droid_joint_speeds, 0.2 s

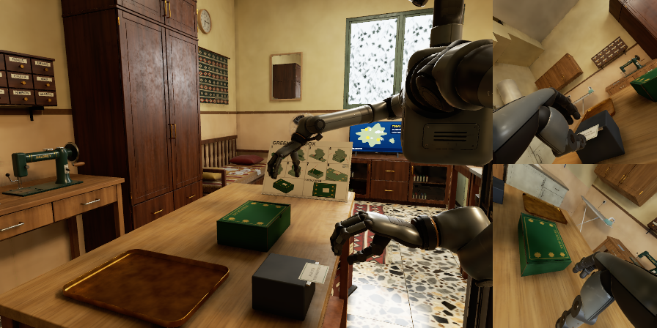R joints 21 83 -34 120 82 -42 -5, 529 -270 165, 2 2 -100, 73 69 3, 85, tips 17 -4 124, 28 98 125, 6 98 125, -17 98 121. L joints -44 77 -54 129 -92 -84 140, 226 266 123, 69 13 -72, -68 -25 -69, 28, tips 17 -24 124, 26 -69 124, 6 -70 124, -15 -69 121. Torso joints 694. Camera 149 899 400, 42 -89 -15, -91 -42 -1

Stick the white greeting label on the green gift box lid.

[0.00, -0.01, 0.00, -0.01, 0.01, 0.00, -0.01, 0.12, 0.000, 0.000, 0.000, 0.000, 0.000, 0.000, 0.000, 0.000, 0.000, 0.000, 0.000, 0.000, 0.32, -0.45, 0.00, -0.52, -0.12, 0.12, 0.11, 0.70, 0.000, 0.000, 0.000, 0.000, 0.000, 0.000, 0.000, 0.000, 0.000, 0.000, 0.000, 0.000, 0.001]
